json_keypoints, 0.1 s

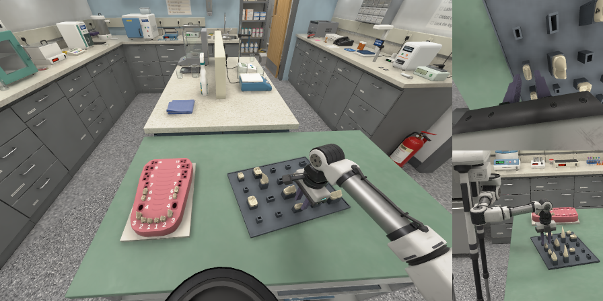R 568 -293 64, 1 0 -100, 98 21 1, 28. Base. Head -3 42. Camera 253 -5 609, 74 -5 -67, -6 -100 0
{"arm": {"points": [566.6, -292.8, 184.0, 544.2, -297.8, 63.8, 590.9, -287.8, 64.2]}, "base": [0.0, 0.0, 0.000], "head": [-0.061, 0.733]}

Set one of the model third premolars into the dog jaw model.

{"arm": {"points": [566.8, -292.6, 167.6, 544.4, -297.7, 47.4, 591.1, -287.7, 47.8]}, "head": [-0.060, 0.733]}
